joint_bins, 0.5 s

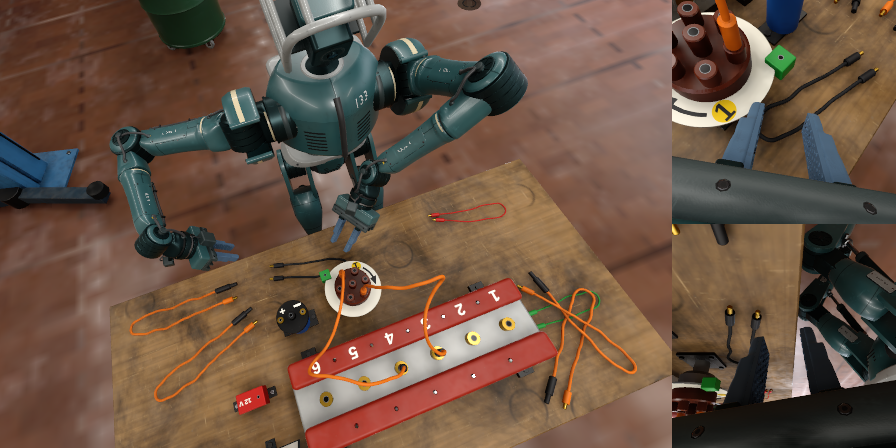R joints 107 113 -110 120 -65 84 -96, 255 -383 904, 2 55 -84, -98 -17 -13, 30. L joints 126 5 -129 130 27 -34 107, 349 -87 927, 39 -59 -71, -87 -50 -6, 35. Torso joints 345. Base. Camera 662 -157 1711, -43 9 -90, 34 94 -7

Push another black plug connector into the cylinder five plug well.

120 76 91 17 198 137 77 68 128 128 128 128 128 128 128 82 128 128 128 128
